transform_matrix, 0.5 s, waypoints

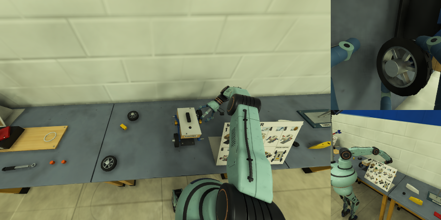R 522 -114 56, -35 68 -65, 35 73 59, 90, tips 0 -50 147, 48 28 147, -47 27 147. Base. Camera 43 204 767, 62 -4 -78, -7 -100 0
matrix: -0.872 0.348 -0.345 0.522 0.022 0.732 0.681 -0.114 0.490 0.586 -0.646 0.056; gripper: 0.090; thumb: 0.000 -0.050 0.147; index: 0.048 0.028 0.147; middle: -0.047 0.027 0.147
base: 0.000 0.000 0.000

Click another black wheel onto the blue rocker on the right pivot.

matrix: -0.872 0.348 -0.345 0.523 0.022 0.732 0.681 -0.105 0.489 0.586 -0.646 0.056; gripper: 0.075; index: 0.000 0.021 0.133; middle: 0.001 0.022 0.133
